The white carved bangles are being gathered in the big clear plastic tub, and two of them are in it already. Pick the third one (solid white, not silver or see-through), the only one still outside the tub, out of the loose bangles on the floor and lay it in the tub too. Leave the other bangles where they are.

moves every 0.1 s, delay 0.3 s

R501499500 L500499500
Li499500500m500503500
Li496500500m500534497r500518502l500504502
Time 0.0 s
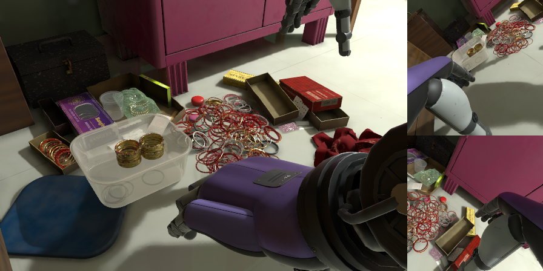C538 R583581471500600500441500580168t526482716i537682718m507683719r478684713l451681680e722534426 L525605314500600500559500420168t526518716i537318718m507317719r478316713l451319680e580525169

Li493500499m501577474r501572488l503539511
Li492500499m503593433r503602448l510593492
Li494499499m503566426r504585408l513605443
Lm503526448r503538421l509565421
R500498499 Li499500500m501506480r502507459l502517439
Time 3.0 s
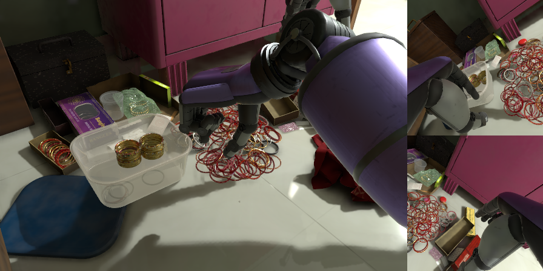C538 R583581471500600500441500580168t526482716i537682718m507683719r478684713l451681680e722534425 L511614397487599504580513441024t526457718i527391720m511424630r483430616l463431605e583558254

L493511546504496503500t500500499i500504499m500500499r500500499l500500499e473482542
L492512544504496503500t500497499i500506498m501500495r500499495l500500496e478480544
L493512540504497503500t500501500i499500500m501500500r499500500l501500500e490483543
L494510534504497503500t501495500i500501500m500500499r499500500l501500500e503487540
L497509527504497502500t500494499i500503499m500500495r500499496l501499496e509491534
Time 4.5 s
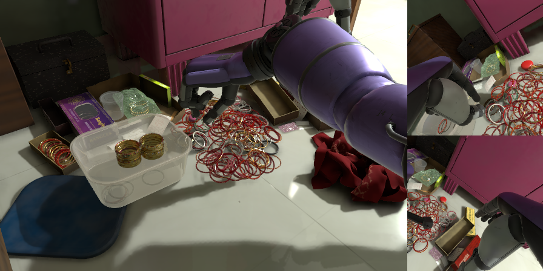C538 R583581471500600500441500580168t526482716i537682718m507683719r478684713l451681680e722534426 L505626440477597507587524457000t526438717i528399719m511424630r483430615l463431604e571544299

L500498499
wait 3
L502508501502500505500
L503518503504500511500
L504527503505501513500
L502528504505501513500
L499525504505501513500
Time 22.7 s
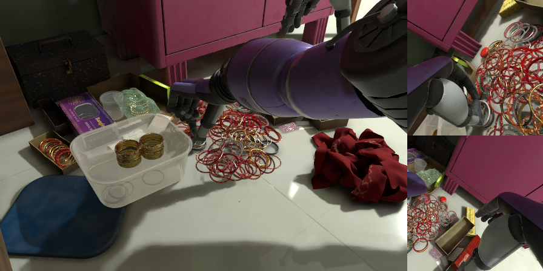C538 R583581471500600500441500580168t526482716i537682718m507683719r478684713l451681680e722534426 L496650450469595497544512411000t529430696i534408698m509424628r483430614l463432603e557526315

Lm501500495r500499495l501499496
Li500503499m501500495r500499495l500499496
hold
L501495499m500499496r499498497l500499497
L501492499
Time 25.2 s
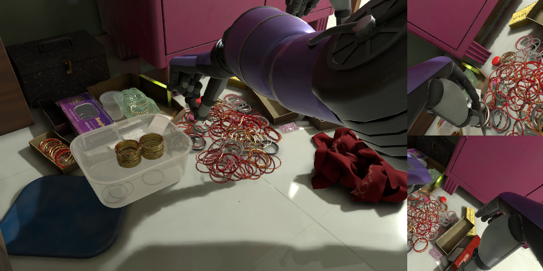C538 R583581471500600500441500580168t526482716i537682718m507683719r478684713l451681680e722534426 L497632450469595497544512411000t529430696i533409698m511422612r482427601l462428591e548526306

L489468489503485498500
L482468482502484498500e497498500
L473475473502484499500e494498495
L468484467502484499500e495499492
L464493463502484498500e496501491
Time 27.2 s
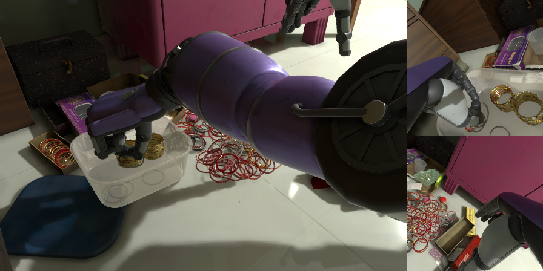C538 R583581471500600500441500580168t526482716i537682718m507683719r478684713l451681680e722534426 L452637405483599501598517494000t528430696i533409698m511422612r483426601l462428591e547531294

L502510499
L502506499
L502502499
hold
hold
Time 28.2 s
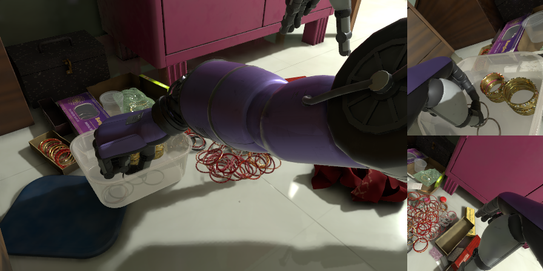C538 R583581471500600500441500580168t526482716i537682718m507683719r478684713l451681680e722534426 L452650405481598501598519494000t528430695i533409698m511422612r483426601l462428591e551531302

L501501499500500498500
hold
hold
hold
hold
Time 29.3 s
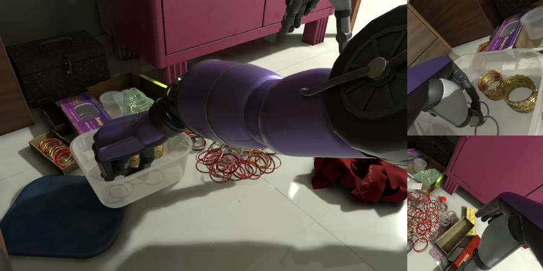C538 R583581471500600500441500580168t526482716i537682718m507683719r478684713l451681680e722534426 L453652405485599501599515494000t528430696i533410698m511422612r483426601l462428591e552529305

Lt500505500i499494500m500500501r500500501l501500500
Lt501512500i498486500m500503506r500500505l500501503
Li498487500m500503508r500501507l502505506
Lt501507500m500503508r500501505l501503509
Lm499499511r500501503
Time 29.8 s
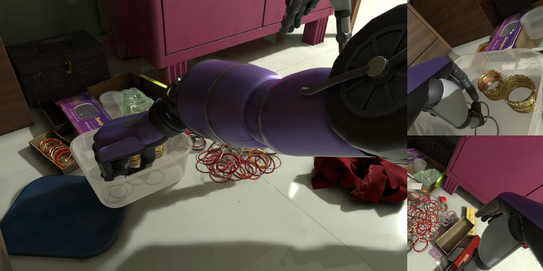C538 R583581471500600500441500580168t526482716i537682718m507683719r478684713l451681680e722534426 L453653405485599501599515494000t528435696i532404698m511422613r483426601l462428592e552529305

Lm500500505r500500503l500499505
Lm500500504r500500503l501500503
L501496499m500499503r500500504l501500503
L500491499r500500504
L500485499r500501503
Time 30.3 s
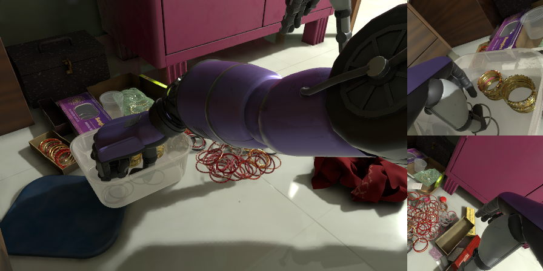C538 R583581471500600500441500580168t526482716i537682718m507683719r478684713l451681680e722534426 L453653405485599501599515494009t529444696i530392698m511425626r483428609l462432602e552529305

L500477499r500501502e494497497
L501470500m500500501r500501502
L501462499r500501502
L503456500
L505454500
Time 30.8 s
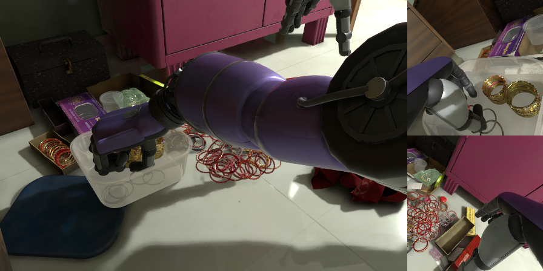C538 R583581471500600500441500580168t526482716i537682718m507683719r478684713l451681680e722534426 L453645405483599501598517494010t529444696i530392698m511424629r483429614l463432604e550531299

L507455500e492495495
L512457500e493496497
L516458499e496498498
L522464499e499500500
L524470499e501500502
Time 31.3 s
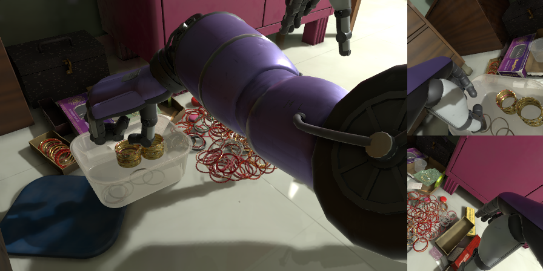C538 R583581471500600500441501580168t526482716i537682718m507683719r478684713l451681680e722534426 L456620405483598502598518494010t529444696i530392698m511424630r483429616l463432604e544533286

L524480499
L521488500
L512495500
L504497500
hold
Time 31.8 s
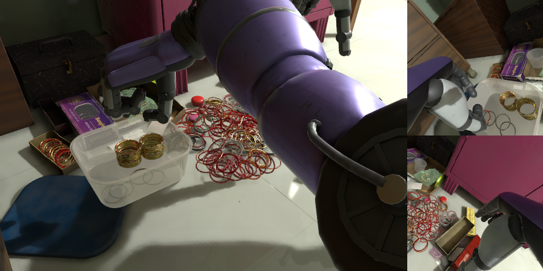C538 R583581471500600500441500580168t526482716i537682718m507683719r478684713l451681680e722534426 L468604404483599502598517494010t529444696i530392698m511424630r483429616l463432604e544534280

hold
hold
L501499500
hold
hold
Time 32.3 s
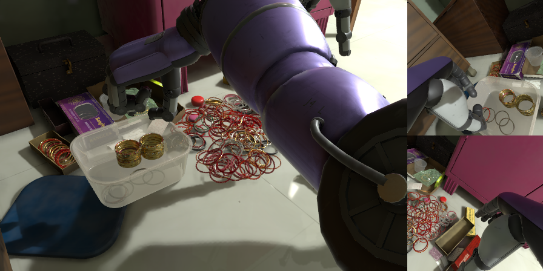C538 R583581471500600500441500580168t526482716i537682718m507683719r478684713l451681680e722534426 L470603404484599501599516494010t529444696i530392698m511424630r483429616l463432604e544535280

hold
hold
hold
hold
hold
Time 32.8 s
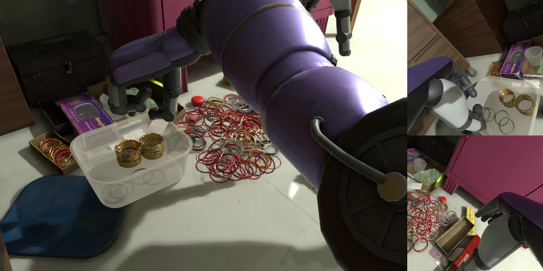C538 R583581471500600500441500580168t526482716i537682718m507683719r478684713l451681680e722534426 L470604404485599501599515494010t529444696i530392698m511424630r483429616l463432604e544535280

hold
hold
hold
hold
hold
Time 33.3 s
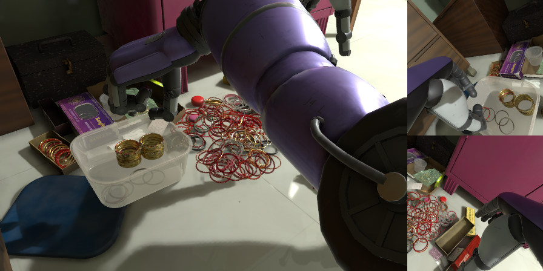C538 R583581471500600500441500580168t526482716i537682718m507683719r478684713l451681680e722534426 L470604404485599501599515494010t529444696i530392698m511424630r483429616l463432604e544535280

done
